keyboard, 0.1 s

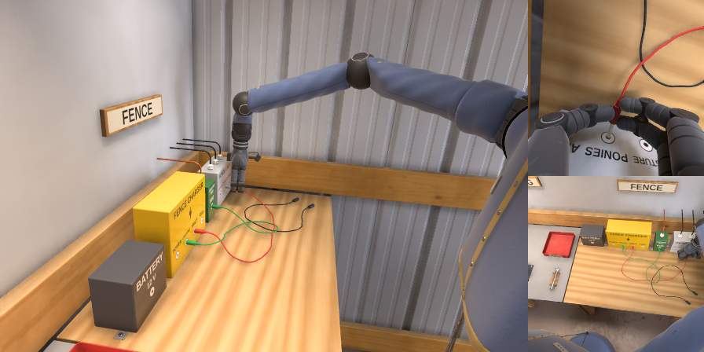R -82 548 1315, -5 100 -3, 5 -3 -100, 4, tips 0 -14 158, 15 14 158, -15 11 160. Base. Camera 595, 2 34 94, 100 -5 0

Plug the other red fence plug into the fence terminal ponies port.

> a2 x4
